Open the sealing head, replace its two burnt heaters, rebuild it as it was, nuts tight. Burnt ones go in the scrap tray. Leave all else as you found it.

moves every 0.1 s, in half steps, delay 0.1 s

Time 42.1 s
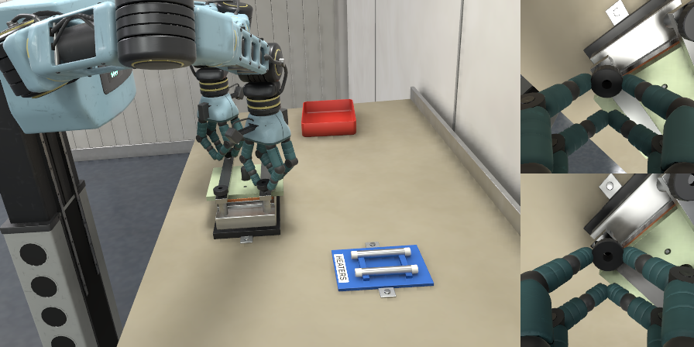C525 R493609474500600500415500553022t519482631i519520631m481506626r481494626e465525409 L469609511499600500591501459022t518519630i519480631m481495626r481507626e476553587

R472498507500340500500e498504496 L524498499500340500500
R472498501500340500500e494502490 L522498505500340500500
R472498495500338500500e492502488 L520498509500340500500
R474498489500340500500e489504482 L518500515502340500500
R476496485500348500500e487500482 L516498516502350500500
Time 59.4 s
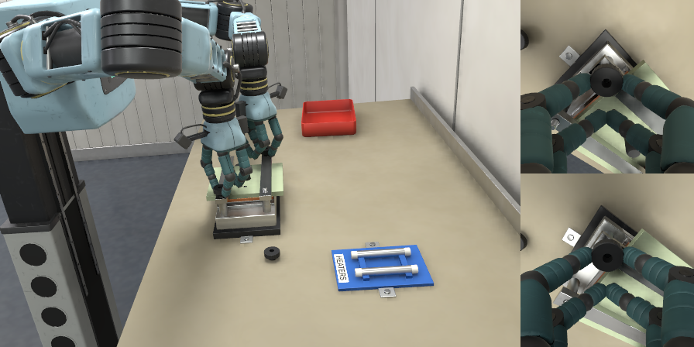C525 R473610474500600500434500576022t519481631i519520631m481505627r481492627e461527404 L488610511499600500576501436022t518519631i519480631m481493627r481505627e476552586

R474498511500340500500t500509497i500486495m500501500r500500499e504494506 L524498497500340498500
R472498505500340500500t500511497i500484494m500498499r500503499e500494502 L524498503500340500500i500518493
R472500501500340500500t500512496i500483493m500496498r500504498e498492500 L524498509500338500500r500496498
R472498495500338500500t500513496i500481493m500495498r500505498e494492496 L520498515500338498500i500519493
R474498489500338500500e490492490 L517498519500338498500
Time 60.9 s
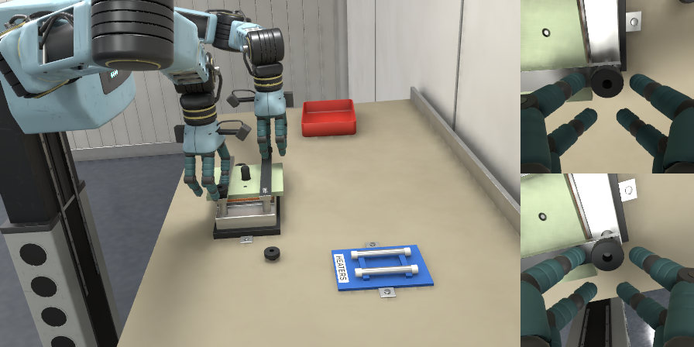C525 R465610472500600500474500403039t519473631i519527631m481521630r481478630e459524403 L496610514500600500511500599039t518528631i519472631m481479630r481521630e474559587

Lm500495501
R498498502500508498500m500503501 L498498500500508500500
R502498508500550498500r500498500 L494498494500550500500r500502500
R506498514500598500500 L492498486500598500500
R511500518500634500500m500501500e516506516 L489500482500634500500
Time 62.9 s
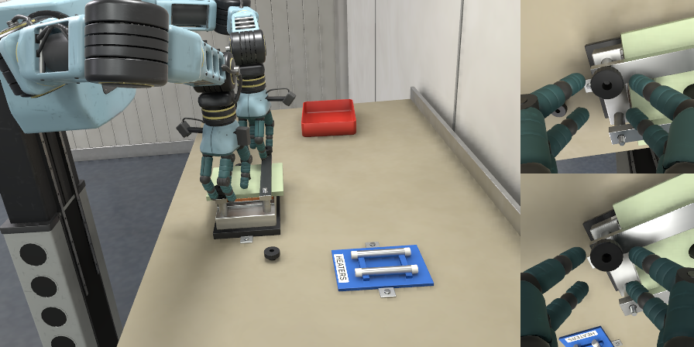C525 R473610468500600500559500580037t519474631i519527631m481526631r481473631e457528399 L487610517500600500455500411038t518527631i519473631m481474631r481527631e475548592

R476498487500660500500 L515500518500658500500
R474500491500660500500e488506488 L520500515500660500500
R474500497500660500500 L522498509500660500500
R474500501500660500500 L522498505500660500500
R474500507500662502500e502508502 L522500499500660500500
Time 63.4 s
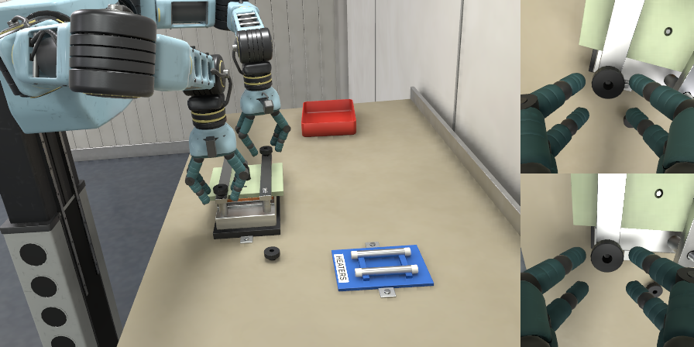C525 R469610467500600500600500494037t519474631i519527631m481526631r481473631e454530396 L491610519500600500401500489038t518527631i519473631m481474631r481527631e475546593

R476498513500662500500t500505500i500495500m500495500r500505500 L522500493500660500500t500494500i500506499m500504500r500495500
R479498517500662500500r500510500 L520498487500660498500t500490500
R483498520500644500500t500505500i500495500r500505500 L516498486500644498500t500495500i500506500m500504500
R492500508500562500500t500505500i500495500m500495500r500505500e506502504 L504498494500562500500t500498500i500505500m500504500r500495500
R500500496500466500500t500505500i500495500m500495500r500503500e498494500 L494500504500468500500t500501500i500504500m500504500r500495500
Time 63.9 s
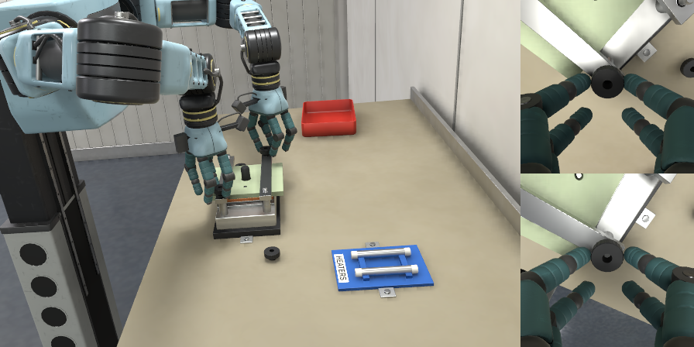C525 R465610469500600500543500410028t519478631i519522631m481522631r481480631e455532397 L495610517501600500441500581026t518521631i519478631m481478631r481522631e476544591

R508500486500392500500t500501500i500499500m500498500r500501500 L486500512500392500500i500504500m500504500
R514500484500356500500t500506498i500490497m500492498r500508498 L480500513500356500500t500496499i500504499m500503499r500497499
R518498487500344500500t500512496i500481493m500484494r500516494e492490494 L476498511500344500500t500489497i500513496m500512496r500489496e494504512
R520498491500340500500t500516493i500475489m500479490r500522490e498488500 L472498507500342500500t500483494i500522491m500519492r500481492
R522498497500340500500e504486506 L474498501500340500500t500484493i500524489m500520491r500480491
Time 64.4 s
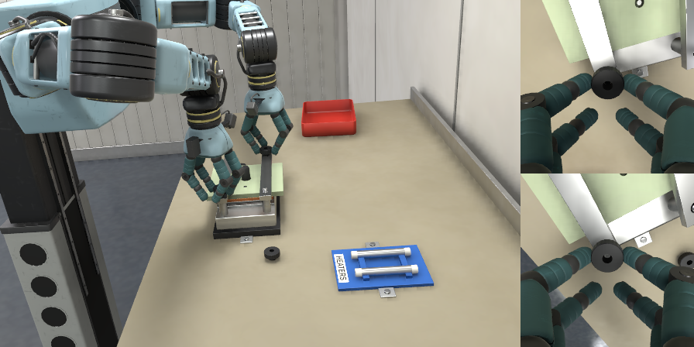C525 R468610467500600500596500473023t519481631i519520631m481507627r481494627e454530396 L492610519500600501400500510023t518519631i519481631m481489628r481511628e475545593

R524498503500338500500t500517493i500474488m500489494r500512494e510488510 L474498495500340500500t500483493i500526489m500515493r500485493
R524498509500338500500i500474489m500490496e514490512 L476498489500340500500m500510496
R522498513500338500500e516490514 L478498485500340500500
R517498519500340498500e519492523 L483498481500340500500
R513498522500340498500e521492525 L487498478500340500500
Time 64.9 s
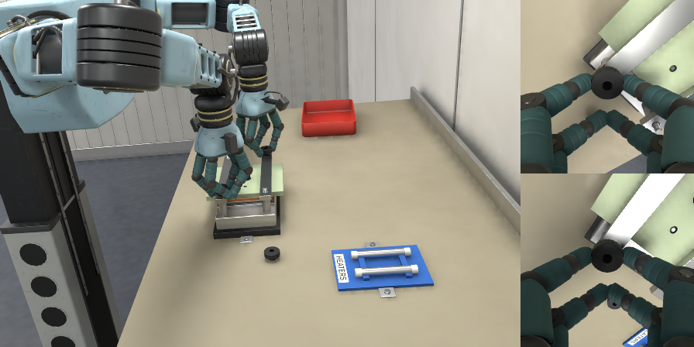C525 R473610468500600500567500574022t519481630i519519631m481506627r481495626e457528399 L488610517500600501446500416022t518519630i519481631m481494626r481506626e475548592

R507498524500340500500e521492525 L493498476500340500500
R503498526500338500500e521492525 L497498476500340500500
R497498528500338500500e521494527 L503498476500340498500
R491496526500338500500e517494523 L509498478500340498500
R485498524500340500500e515494520 L513498480500340498500
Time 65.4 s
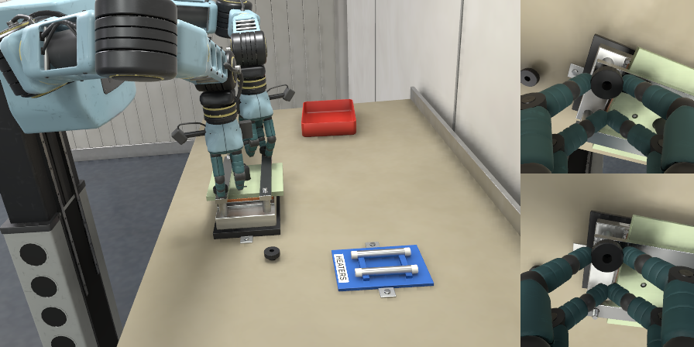C525 R473610473500600500463500593022t519481630i519519631m481506627r481495626e461527403 L488610512499600501551501414022t518519630i519481631m481494626r481506626e476551587

R481498521500340500500e513494518 L516498484500340500500
R477498517500340500500e510494514 L520498491500340500500
R474498511500338500500e506494508 L522498495500340500500
R472498505500338500500e502494506 L522498501500340498500
R472498501500338500500e498492498 L522498505500340498500
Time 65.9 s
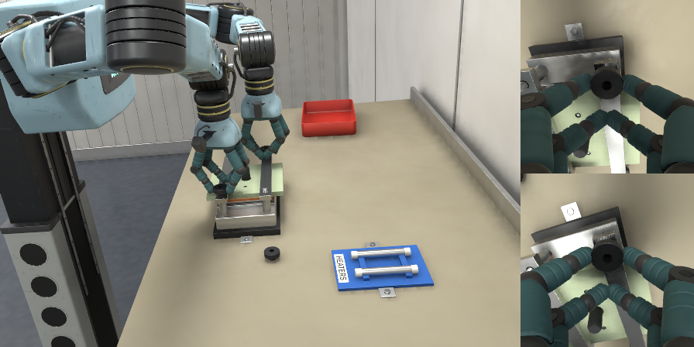C525 R470610476500600500402500519022t519481630i519519631m481506627r481495626e462526406 L491610510499600500600501497022t518519630i519481631m481494626r481506626e476554585

R472498495500340500500e494492494 L520498511500340498500
R474498489500340500500t499513496i500480492m500492496r500508496e490492490 L518498515500340498500t500488496i500520492m500507496r500492496
R478498485500340500500t500504499i500493498m500497499r500503499e488492488 L513498520500340500500t500496499i500507498m500502499r500497499
R483498481500346500500t500499500i500501500m500501500r500499500e484492484 L509498520500348500500t500501500i500499500m500499500r500501500
R486498486500388500500t500497500i500503500m500503500r500497500 L506498516500388500500t500503500i500497500m500497500r500503500
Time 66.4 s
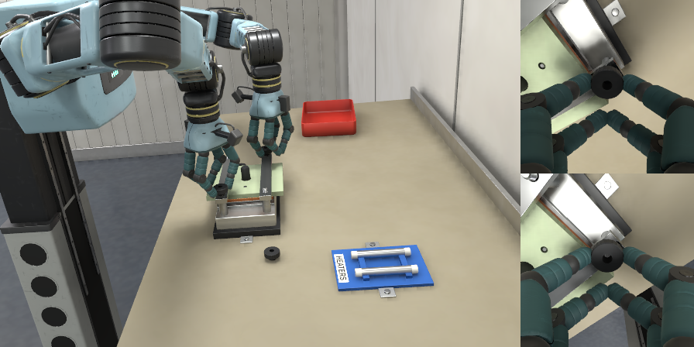C525 R466610474500600500440500420023t519481631i519520631m481507627r481494627e461524405 L495610512500600499548501588023t518519631i519480631m481494627r481506627e475557586

R492498492500436500500t500495500i500505500m500505500r500495500 Lt500504500i500495500m500495500r500505500
Rt500492500i500507500m500514503r500486503 Lt500508500i500493500m500486503r500513503
Ri500505499m500515503r500484503 L498500502500492500500m500485503r500515503
Rt500498500i500502500m500513503r500486503 Lt501503500i500497499m500486503r500514503
Rm500509502r500491502 Lm500491502r500509502
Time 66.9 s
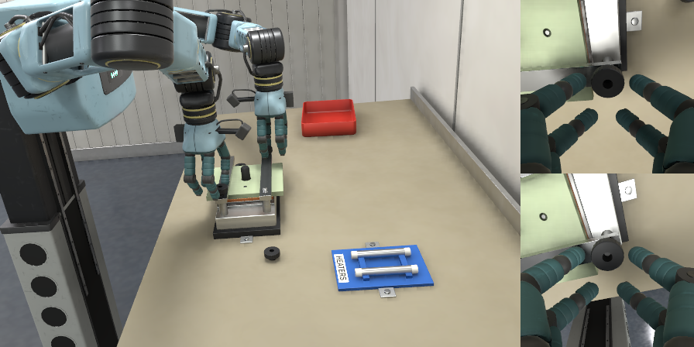C525 R465610472500600500474500403039t519472631i519527631m481519629r481481629e459524403 L496610514500600499512501599039t518528631i519473631m481481629r481519629e474559587

Rr500495501 Li500501500r500505502
R500500504500526500500r500497501 L496498498500526500500m500497501r500503501
R504500512500574500500 L494498490500574500500
R508500516500618500500m500501500 L490498484500618500500
R513498518500646500500e515506518 L487500480500644500500r500501500
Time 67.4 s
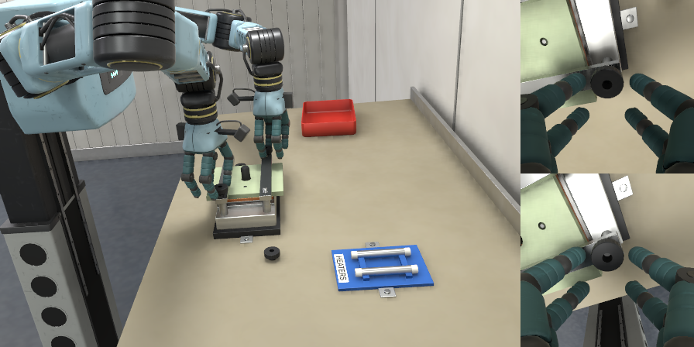C525 R465610474500600500446500416037t519473631i519527631m481526631r481474631e460525404 L496610513500600499541501591037t519527631i519473631m481474631r481526631e475558587

R518498517500656500500e514504514 L482498483500654498500
R520498513500660500500e510504510 L478498487500658498500
R522500507500660500500e506508506 L474498491500660500500
R522500501500660500500e502508502 L472498495500660500500
R522500495500660500500e498508496 L472500501500660500500
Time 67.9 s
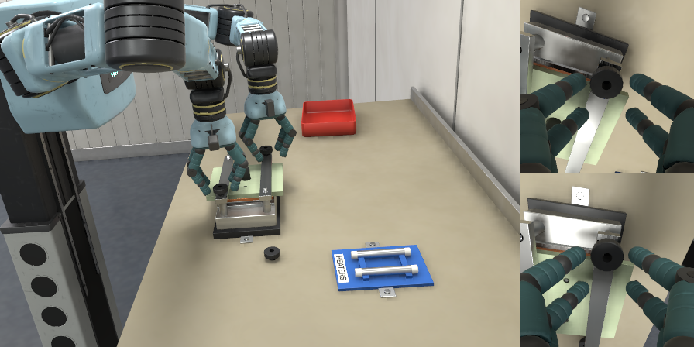C525 R470610476500600500400500509037t519473631i519527631m481526631r481474631e462526406 L492610510500600500600500506037t519527631i519474631m481474631r481526631e476554585

R520500491500660500500e494508490 L474500507500660500500
R518498487500662500500e492508490 L476500513500660500500
R515498482500662500500e488506484 L479498517500660500500
R509498478500662500500e485506480 L483498522500660500500
R505500476500660500500e483506477 L487498524500660500500
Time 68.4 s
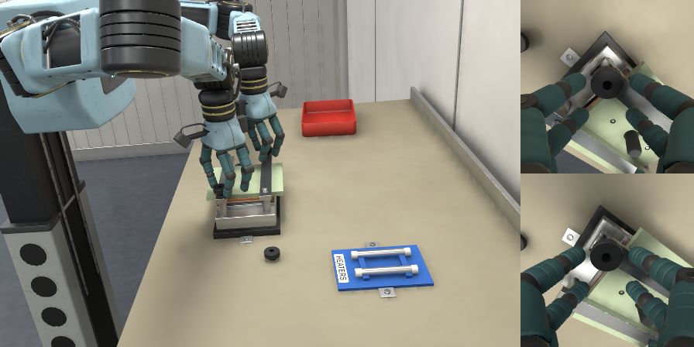C525 R473610473500600500454500589037t519473631i519527631m481526631r481474631e461527404 L488610512500600500560500420037t519527631i519474631m481474631r481526631e476552587

R499500474500660500500e481508477 L493498526500660500500
R493500476500660500500e481506477 L499498526500658500500
R487500478500660500500 L503500524500660500500
R483498481500660500500 L509500522500660500500
R478498485500662502500e483510481 L513500520500660500500
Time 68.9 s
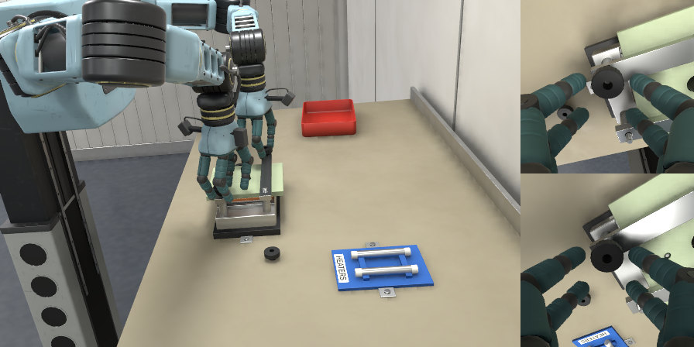C525 R472610468500600500568500574037t519473631i519527631m481526631r481474631e456528398 L488610517500600500445500416037t519527631i519474631m481474631r481526631e475548592

R476498489500662502500e486508488 L518500517500660500500
R474500493500662500500e490508492 L522498513500660500500
R474500499500660500500e494508494 L524498507500660500500
R474500505500660500500e500510500 L522498501500660500500
R474500509500660500500e504510502 L522500495500660500500
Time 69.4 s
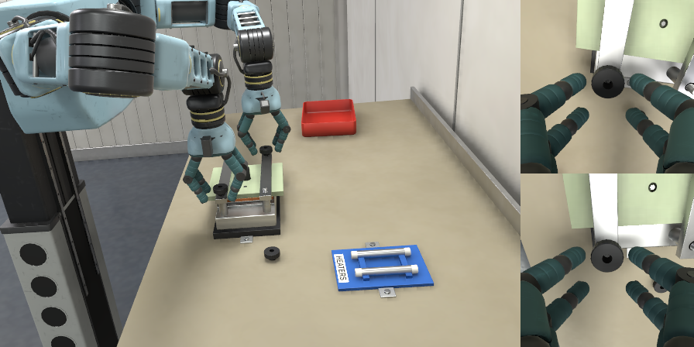C525 R468610467500600500596500472037t519473631i519527631m481526631r481474631e454530396 L492610519500600500401500511037t519527631i519474631m481474631r481526631e475545593

R478500515500662500500t499510500i500495500m500495500r500505500e510512508 L520500489500660498500t500490500i500505500m500505500r500495500
R481498519500662500500e514510510 L518500485500660498500
R488498516500608500500t500504500i500494500r500505500 L510498490500608500500t500496500i500505500
R496498502500514500500t500499500i500494500m500495500r500505500 L500498500500514500500t500501500i500505500m500505500r500495500
R506500490500424500500i500495500m500495500r500505500 L490498510500424500500i500505500m500505500r500495500
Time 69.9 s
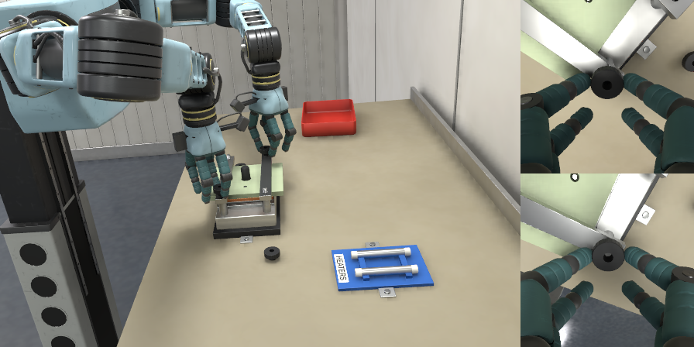C525 R465610469500600500542500409026t519479631i519522632m481521631r481479631e456532397 L495610517500600500443500582027t519521631i519478631m481479631r481522631e476543590

R512500484500370500500t500503499i500495498m500497499r500503499e488492490 L482498513500370500500t499500500i500502500m500502500r500498500
R516498484500348500500t500510497i500487495m500489496r500511496e490488494 L476498513500348500500t500493498i500509497m500507498r500493498
R518498491500342500500t500516494i500479491m500482492r500519492e496486500 L474500509500342500500t500486496i500518493m500515494r500485494
R522498495500340500500t500517494i500476490m500480491r500520491e500488502 L474500505500340500500t500483494i500525489m500521490r500479490
R524498501500338500500t500517494i500475489r500515493e506490506 L474498499500340500500m500517492r500483492
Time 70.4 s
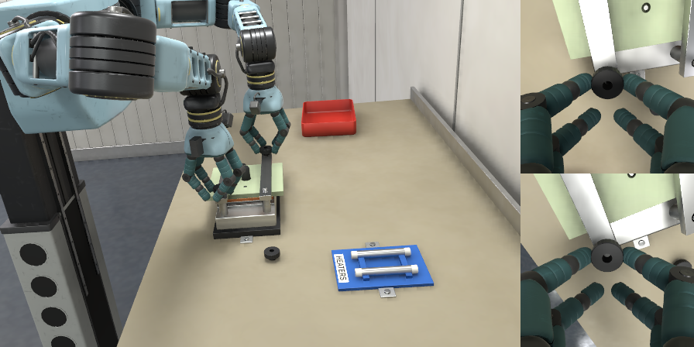C525 R468610467500600500596500472022t519481630i519520631m481508627r481493627e454530396 L492610519500600500400500510023t519519631i519481631m481489628r481511628e475545593

R524498505500338500500m500491496r500509496e512490512 L474498493500340500500t500484494i500526488m500511495r500489495
R522498511500338500500e516492516 L476498487500340500500
R520498517500338498500e517492519 L480498483500340500500
R515498520500338498500e519492521 L485498480500340500500
R509498524500340500500e523492527 L489498478500340500500
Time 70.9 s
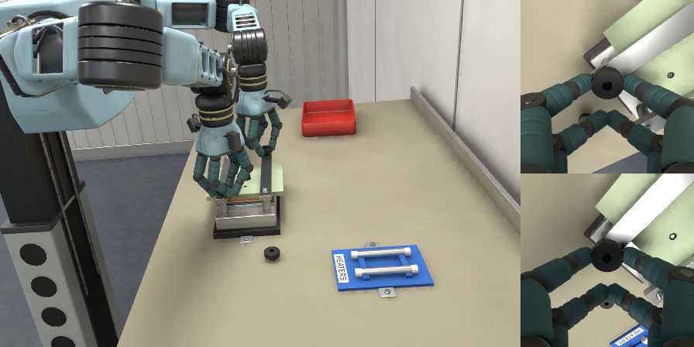C525 R473610468500600500558500581022t519481630i519519631m481506626r481495626e457528399 L487610516500600501456500410022t519519630i519481631m481495626r481506626e475548591

R505498526500340500500e521492523 L495500476500340500500
R499498526500340500500e519494523 L501498476500340500500
R493498526500338500500e519494525 L505498476500340500500
R487498526500338500500e517494523 L511498480500340500500
R483498524500338500500e515494520 L515498482500340500500
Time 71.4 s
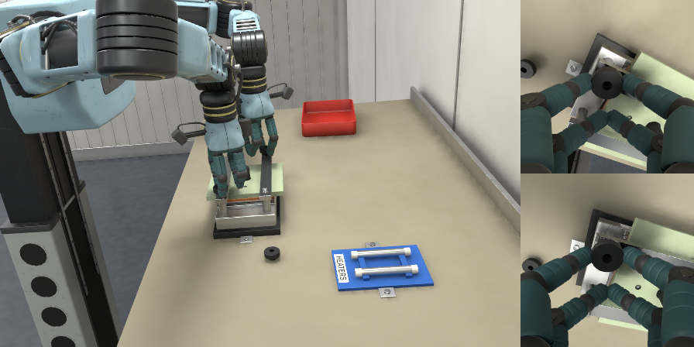C525 R473610473500600499453500588022t519481630i519519631m481506626r481495626e461527404 L488610512499600500561501421022t519519630i519481631m481495626r481506626e476551587

R479498519500340500500e512494514 L518500487500340498500
R476498513500340500500e508494512 L520498491500340498500
R474498509500340500500e504494506 L522498497500340498500
R472498503500340500500e500494500 L522498503500340500500
R472498497500340500500e496494496 L522498507500340500500
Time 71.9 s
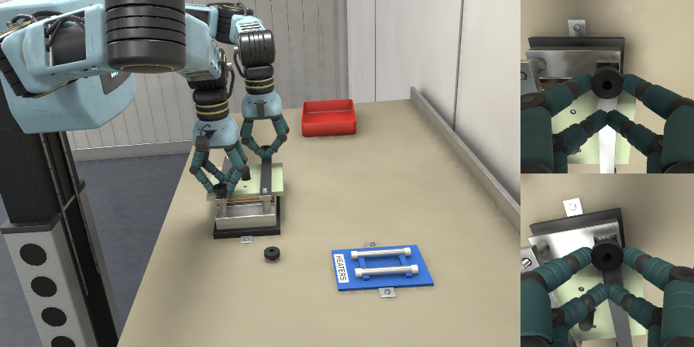C525 R469610476500600500400500497022t519481630i519519631m481506626r481495626e462525406 L492610510499600500598501519022t519519630i519481631m481495626r481506626e476555585

R474498491500338500500e492492492 L520498513500340500500
R476498487500338500500e488492488 L518498517500340500500
R481498481500338500500e484492484 L513498520500340500500
R484498484500366500500t500508498i500487496m500495498r500504498e486494486 L509498518500366498500t500492498i500514496m500505498r500495498
R490498488500414500500t500499500i500499500m500501500r500500499 L504498514500412498500t499500500i500499500m500499500r500499500
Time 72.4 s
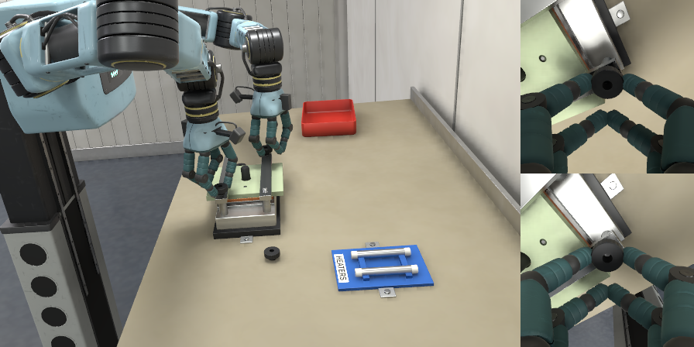C525 R465610473500600500457500410022t519481631i519520631m481506626r481495626e460524403 L496610513500600499530501595022t519519630i519481631m481494626r481506626e474558587

R494498494500458500500t500498500i500502500m500502500r500498500 Lt500502500i500498500m500498500r500502500
Rt500496499i500504499m500504500r500496500 Lt500504500i500496500m500496500r500504500
Rt500493500i500507500m500511502r500488503 Lt500507500i500493500m500488502r500512502
Rt500493500i500507499m500514503r500485503 L498500500t500508500m500485503r500514503
Rt500497501i500503501m500514504r500485504 Lt500503500i500496499m500486503r500514503
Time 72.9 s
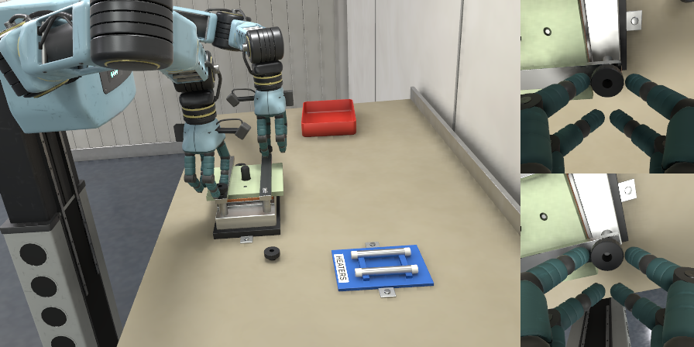C525 R465610472500600500474500403036t519474631i519526631m481515628r481485628e459524403 L496610514501600499511501599036t518526631i519474632m481485628r481515628e474558588

Ri500501500m500510503 Lm500490502r500510502
R500500506500526500500m500506502r500493502 L496500498500528500500m500494502r500507502
R504500512500574500500m500504501 L494500490500574500500m500496501
R510500516500618500500e514506516 L490500484500618500500
R513498518500646500500e514506514 L487498482500644500500
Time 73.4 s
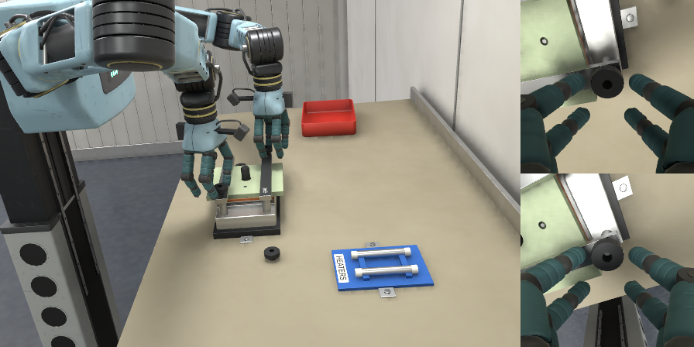C525 R465610473500600500454500411037t519474631i519527631m481525631r481475631e460524403 L496610513500600499532501595038t518527631i519473631m481475631r481525631e474558587

R518498517500656500500e514506516 L482498483500654500500r500501500
R520500513500660500500e510506508 L476498487500658500500
R522500507500660500500e506506506 L474498491500660500500
R524500501500660500500e502508500 L472498495500660500500
R522498495500660500500e498508496 L472498501500660500500
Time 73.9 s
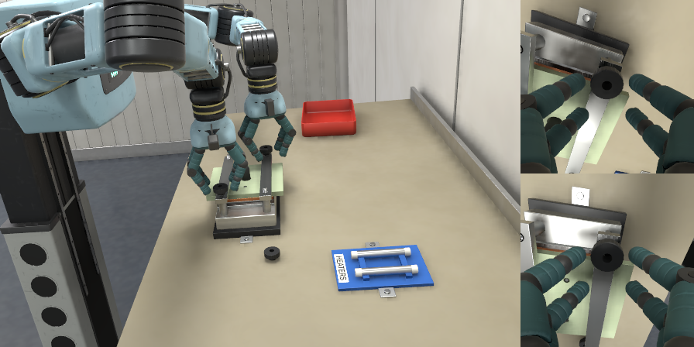C525 R470610476500600500400500509037t519474631i519527631m481526631r481474631e462525406 L492610510499600499600501506038t518527631i519473630m481474631r481526631e476554585

R520498491500660500500e494508490 L474500507500660500500
R516500486500662500500e492508488 L476500511500660500500
R513500482500662500500e488506484 L479500517500660500500
R509500478500662500500e486506484 L483498522500660500500
R505498476500660500500e483506479 L487500524500660500500
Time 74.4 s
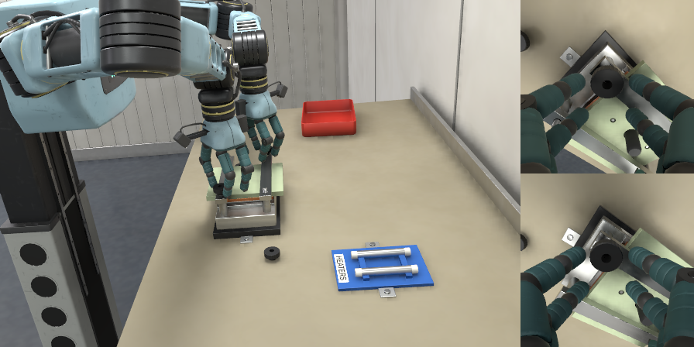C525 R473610473500600500464500593037t519474631i519527631m481526631r481474631e460527403 L487610512499600500550501414038t518527631i519473630m481474631r481526631e476551588

R499498476500660500500e481508477 L493498526500660500500
R493498476500660500500e481508479 L499498526500658500500
R489500478500660500500e481508477 L503498524500660500500
R483500479500660500500e481508479 L509498522500660500500
R480500483500660500500e483508481 L513500520500660500500
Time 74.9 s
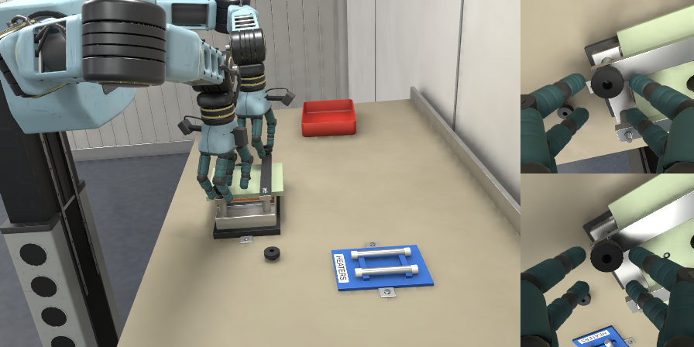C525 R473610469500600500559500581037t519474631i519527631m481526631r481474631e457528399 L487610517500600501455501411038t518527631i519473630m481474631r481527631e475548591

R476500489500662500500e485512482 L518500517500660500500
R474498495500662500500e490510490 L522498513500660500500
R472498499500662500500e492508490 L524500507500660500500
R472500505500660502500e500508500 L524500501500660500500
R474500509500660500500e504508502 L522498495500660500500
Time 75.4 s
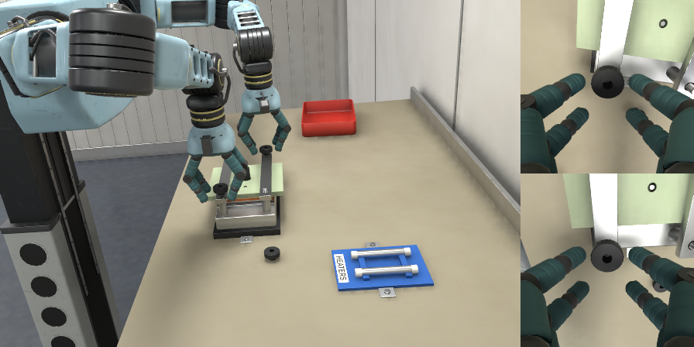C525 R468610467500600500596500472037t519474631i519527631m481526631r481474631e454530396 L492610519500600500401500511038t518527631i519473630m481474631r481527631e475545593

R478500515500660500500t500505500i500495500m500495500r500505500e510512508 L520498489500660500500t500490500i500510500m500504500r500495500
R481498519500662500500e514510512 L516498486500660500500
R487498520500636500500t500506500r500505500e516508514 L512500486500634500500t500495500
R492500514500588500500t500506500i500495500m500495500r500505500 L508498490500586500500t500501500i500501500m500504500r500495500
Ri500495500m500495500r500505500 Li500499500m500504501r500495500
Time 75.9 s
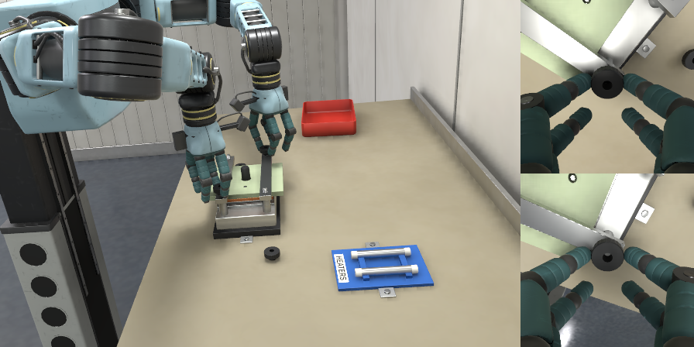C525 R465610470500600500529500404026t519480631i519522631m481521631r481479631e456531398 L496610517500600500454500589026t519521631i519479631m481478631r481522631e476543590

Rt500501500i500495500
Rt500506498i500492498m500493498r500508498 L498500500t500499500i500501500m500500501r500499500
Rt500512495i500483494m500485494r500515494 Lt500493498i500511497m500508497r500492497
R498500498500492500500t500518492i500476489m500479490r500521489 L496500502500492500500t500486495i500520493m500517493r500483493
R500498492500450500500t500517493r500517491 L492498508500452500500t500483494i500525490m500522490r500478490
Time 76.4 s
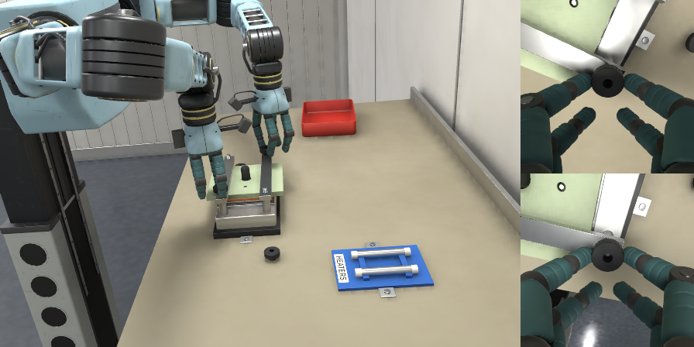C525 R465610470500600500524500403022t519482631i519520631m481507627r481493627e456532398 L496610517500600500459500591024t519520631i519480631m481486629r481513629e476543590

R504498486500404500500t500517494i500475490m500489495r500511495 L488498514500404500500t500484494r500484492
R511498482500366500500e486488486 L482498515500366498500t500483494i500525489m500511495r500490495
R515498482500348500500i500475489e488488490 L478498513500348498500
R520496487500342500500e494486498 L476498509500342500500
R522498491500340500500t500515495i500478492m500493497r500507497e496492496 L474498505500340500500
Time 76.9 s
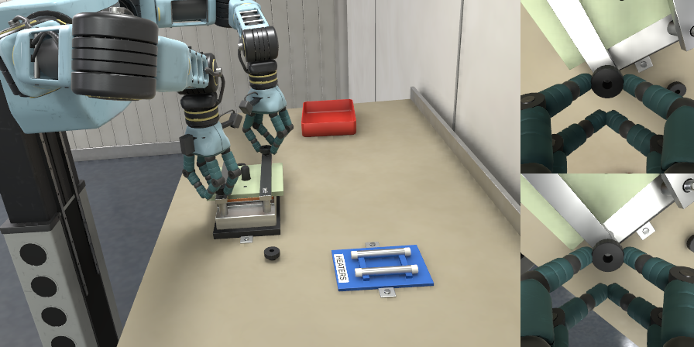C525 R467610467500600500588500452022t519482631i519520631m481506627r481495627e454530396 L493610519501600500405501531022t518519630i519481631m481494626r481505626e475544592

R524496497500338500500t500513496i500481493m500496498r500504498e504490506 L474496499500340500500
R524496503500338500500t500512496i500484494m500498499r500502499e508490506 L474496493500340500500
R524498509500338500500t500510497i500486495m500501500r500500499e514490512 L476496489500340500500
R522498513500340500500t500508497i500489496m500502501r500498501e516490514 L478496483500340500500
R517498519502340500500t500508498i500490497m500503501r500497501e517490519 L483496479498340500500
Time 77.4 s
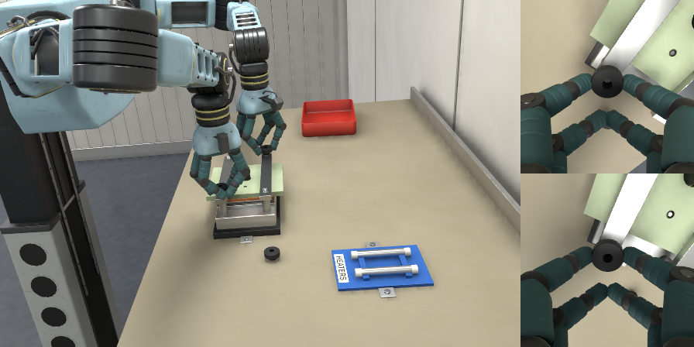C525 R472610467499600500582501558023t519481631i519520631m481508627r481493627e456528398 L488610518500600501429501429022t518519630i519481631m481494627r481505626e475547592

R513496522502338500500i500489497m500502501r500498501e519490523 L489496478498340498500
R507496526502338500500t499510497i500487496m500499500r500501500e519492521 L495496476500340498500
R501496526500338498500e521494527 L499496476500340500500
R495496528500340498500i500488496e519494523 L505496476500340500500
R491496526500340500500t500508497i500490496m500501500r500499500e517494523 L509496478500340500500
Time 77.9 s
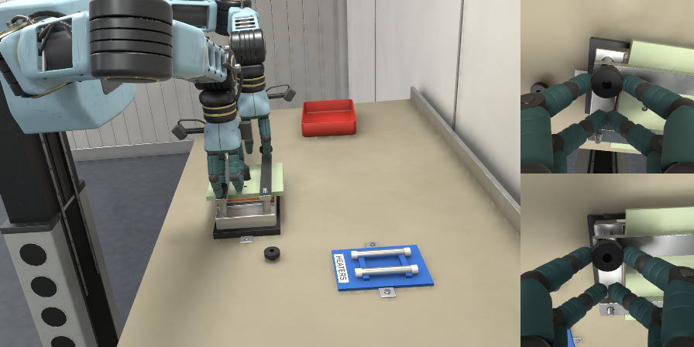C525 R474609471500600500495500600023t518481632i519520631m481508628r481493628e459527401 L487610513499600501521501402022t518519630i519480631m481494627r481505626e476549589

R485496524500340500500t500507498i500492497m500504501r500496501e515494522 L515496482500340498500
R481496521500338500500t500506498i500494498m500505502r500495502e513494520 L516496484500340498500
R477496517500338500500i500492497r500497501e510494514 L520496491500340498500
R474498513500338500500t500509497i500487496m500498499r500502499e506494508 L522496495500340498500
R472500505500340500500t500511496i500483494m500492497r500507497e502496504 L522496501500340500500
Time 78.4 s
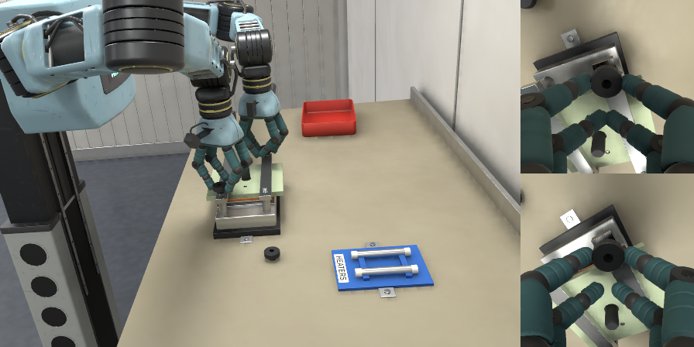C525 R471609476500600500404500529023t518481631i519521631m481512629r481489629e462525405 L491610510499600500599501486022t518518630i519480631m481494627r481505626e476553585

R472500499500340500500t500513496i500481493m500490496r500509496e498496500 L522496507500340500500
R472498493500340500500i500480493r500508497e492494492 L520496513500340500500t500485494i499526488
R474498489500340500500t500512496i500481493m500496498r500504498e490494490 L518498517500340500500
R478498483500340500500t500510496i499484494m500499499r500502499e486494486 L513500520502340500500
R483496481500348500500t500508498i499487496m500502501r500499501e484494484 L509498520502350500500
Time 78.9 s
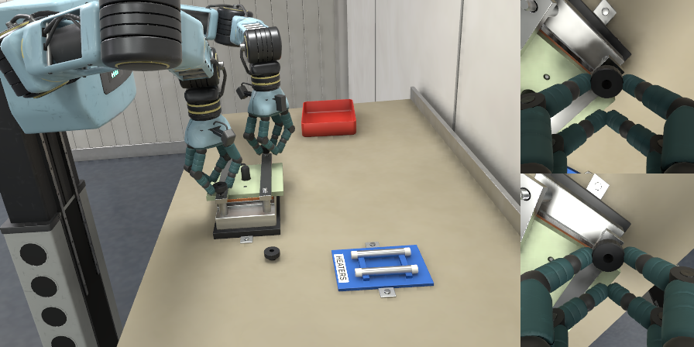C525 R466609474500600500431500427022t518482631i519520631m481507627r481494627e461524404 L495609512500600499557501582022t518519630i519480631m481494627r481505626e475556586

R488484484500394500500t500507498i499489497m500503501r500497501 L505484518500396500500
R494472488500454500500i499489497m500502501r500498501 L502470514500456498500
R502468488500520500500i499489497r500498501 L498468514500526498500
R508476484500570500500i499490497m500501501r500498501 L493476518500576500500t501487496i499523491m500506497r500494498
R515486478500604500500i499490497e480500483 L491488524500610500500t501492498i499516494m500499500r500500501
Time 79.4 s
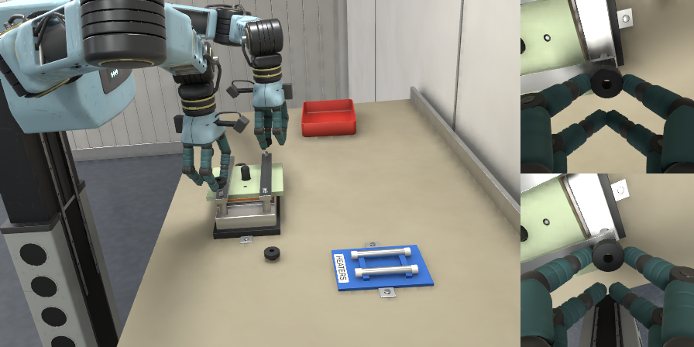C525 R465605471500600500455500411023t518481631i519521631m481509628r481491628e457523400 L496605515501600499534500594022t518519630i519480631m481494627r481505626e475555589

R517494474500620500500t500507498i499490497m500502500e479500479 L491494528500626500500t500491497i499518493m500502499r500498499
R519498471498626500500t500506498i499491497m500502500r500498500e479500477 L489498532500632500500t500488496i499521492m500505498r500495498
R519498467498628500500i499491497e477504477 L487500536502634500500t500486495i499523490m500508496r500492496
R521500465498630500500i499490497r500499500e475508473 L485502538502634500500t500485494i499525489m500510495r500491495
R523502461500630500500t500509497i499486495m500496498r500504498e473508477 L483504539502634500500t500484494i499526488m500510495r500490495
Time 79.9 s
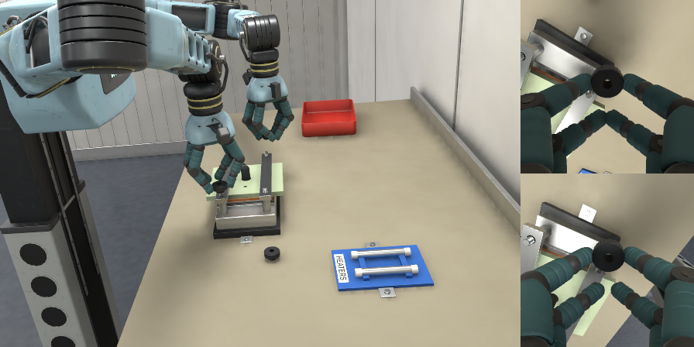C525 R469604465500600500403500476023t518482631i519521631m481511629r481489628e452523395 L494605522500600499595500533022t519519631i519481631m481493627r481505626e472552595

R521510459500630500500t500512496i499480493m500491496r500509496 L483508543500634500500i499526488
R519516455500628500500t500513496i499479492m500490496r500510496 L483512547500634500500i499526488
R515522452500628500500i499479492 L482520551500634502500
R514528448500630500500t500512496i499481493m500496499r500504499e465538471 L484530554502634502500
R512536446498630500500t500510497i499484495m500498500r500502500e465540471 L486542556500630500500
